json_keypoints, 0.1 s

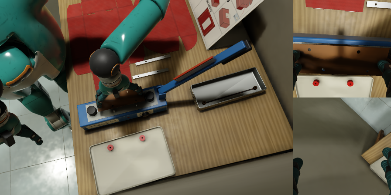R 391 -91 283, 20 -43 -88, -27 84 -48, 126, tips 0 -75 146, 12 74 147, -12 74 147. L 357 227 123, 0 0 -100, 37 93 0, 126, tips 0 69 147, 12 -76 146, -12 -76 145. Base. Camera 643 172 829, -30 17 -94, 58 81 -5
{"right": {"points": [366.9, -38.9, 388.0, 411.4, -152.0, 317.6, 371.6, -29.9, 247.9], "thumb": [0.0, -74.9, 145.6], "index": [11.5, 73.6, 146.7], "middle": [-11.5, 73.6, 146.7]}, "left": {"points": [357.2, 226.7, 242.7, 384.0, 295.2, 123.1, 330.4, 159.3, 122.4], "thumb": [0.0, 69.1, 147.0], "index": [11.5, -75.8, 145.7], "middle": [-11.5, -75.9, 145.3]}, "base": [0.0, 0.0, 0.000]}

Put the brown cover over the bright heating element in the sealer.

{"right": {"points": [366.9, -38.9, 387.9, 411.4, -151.9, 317.4, 371.5, -29.8, 247.8]}, "left": {"points": [373.9, 214.5, 238.7, 401.1, 282.9, 119.1, 347.5, 147.0, 118.4], "thumb": [0.0, 85.1, 140.0], "index": [11.5, -87.8, 139.8], "middle": [-11.5, -85.5, 140.5]}, "base": [-0.1, 0.0, 0.000]}
